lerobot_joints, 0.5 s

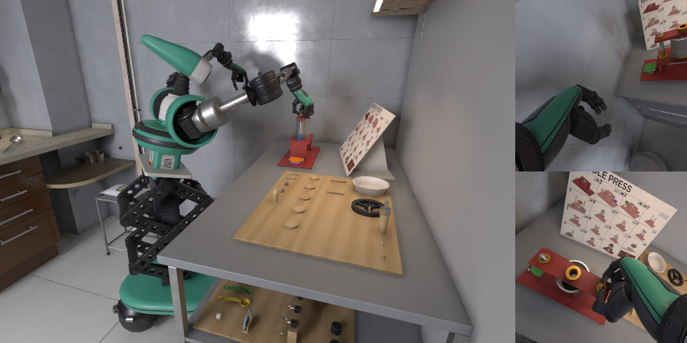R joints 136 38 -105 88 -88 87 -83, 605 -149 216, -3 33 -94, 70 -66 -26, 7, tips 17 31 107, 18 60 108, 7 45 64, -10 42 57, -21 42 52. L joints 150 67 -92 115 94 -92 48, 468 240 329, 6 0 -100, -100 0 -6, 28, tips 16 -25 124, 24 -68 126, 6 -68 125, -10 -40 66, -22 -39 59. Torso joints 160. Base. Camera -197 -1273 447, 43 84 -35, 89 -45 0
{"right_j1.pos": 135.9, "right_j2.pos": 38.2, "right_j3.pos": -104.7, "right_j4.pos": 88.3, "right_j5.pos": -88.1, "right_j6.pos": 86.6, "right_j7.pos": -83.4, "right_grip.pos": 7, "right_thumb_x.pos": 17.0, "right_thumb_y.pos": 30.9, "right_thumb_z.pos": 106.9, "right_index_x.pos": 18.1, "right_index_y.pos": 60.3, "right_index_z.pos": 107.6, "right_middle_x.pos": 6.7, "right_middle_y.pos": 44.8, "right_middle_z.pos": 64.5, "right_ring_x.pos": -9.7, "right_ring_y.pos": 42.2, "right_ring_z.pos": 57.4, "right_little_x.pos": -21.5, "right_little_y.pos": 41.5, "right_little_z.pos": 52.0, "left_j1.pos": 150.2, "left_j2.pos": 66.6, "left_j3.pos": -92.3, "left_j4.pos": 114.5, "left_j5.pos": 93.5, "left_j6.pos": -92.3, "left_j7.pos": 47.8, "left_grip.pos": 30, "left_thumb_x.pos": 15.7, "left_thumb_y.pos": -24.9, "left_thumb_z.pos": 123.9, "left_index_x.pos": 23.5, "left_index_y.pos": -68.4, "left_index_z.pos": 125.6, "left_middle_x.pos": 6.2, "left_middle_y.pos": -68.1, "left_middle_z.pos": 125.4, "left_ring_x.pos": -10.2, "left_ring_y.pos": -40.4, "left_ring_z.pos": 66.2, "left_little_x.pos": -21.8, "left_little_y.pos": -39.4, "left_little_z.pos": 59.4, "t1.pos": 159.5, "forward.pos": 0.0, "left.pos": 0.0, "turn_left.pos": 0.0}

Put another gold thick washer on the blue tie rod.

{"right_j1.pos": 135.9, "right_j2.pos": 38.2, "right_j3.pos": -104.7, "right_j4.pos": 88.3, "right_j5.pos": -88.0, "right_j6.pos": 86.6, "right_j7.pos": -83.4, "right_grip.pos": 14, "right_thumb_x.pos": 16.4, "right_thumb_y.pos": 25.4, "right_thumb_z.pos": 107.1, "right_index_x.pos": 17.6, "right_index_y.pos": 66.6, "right_index_z.pos": 107.8, "right_middle_x.pos": 6.7, "right_middle_y.pos": 44.8, "right_middle_z.pos": 65.5, "right_ring_x.pos": -9.8, "right_ring_y.pos": 42.0, "right_ring_z.pos": 57.6, "right_little_x.pos": -20.7, "right_little_y.pos": 40.6, "right_little_z.pos": 52.6, "left_j1.pos": 150.2, "left_j2.pos": 66.6, "left_j3.pos": -92.3, "left_j4.pos": 114.5, "left_j5.pos": 93.5, "left_j6.pos": -92.3, "left_j7.pos": 47.8, "left_grip.pos": 30, "left_thumb_x.pos": 15.6, "left_thumb_y.pos": -25.0, "left_thumb_z.pos": 123.9, "left_index_x.pos": 23.7, "left_index_y.pos": -68.6, "left_index_z.pos": 125.6, "left_middle_x.pos": 6.2, "left_middle_y.pos": -68.1, "left_middle_z.pos": 125.5, "left_ring_x.pos": -10.3, "left_ring_y.pos": -40.1, "left_ring_z.pos": 65.9, "left_little_x.pos": -21.5, "left_little_y.pos": -39.5, "left_little_z.pos": 59.5, "t1.pos": 159.5, "forward.pos": 0.0, "left.pos": 0.0, "turn_left.pos": 0.0}
